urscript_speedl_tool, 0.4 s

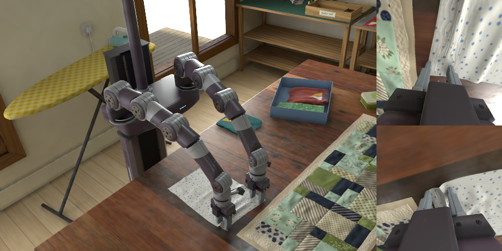R 44 1200 1038, 1 100 0, -65 1 76, 38. L 198 1200 1169, 0 100 -1, -65 1 76, 38. Base. Camera 1214, -5 56 83, 100 9 0

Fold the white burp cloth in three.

speedl(in_tool([0.001, 0.000, 0.006, 0.00, 0.00, 0.00]), a=5) # right
rq_move(151) # right
speedl(in_tool([0.000, 0.000, 0.000, 0.00, 0.00, 0.00]), a=5) # left
rq_move(151) # left
set_base([0.000, 0.000, 0.000])
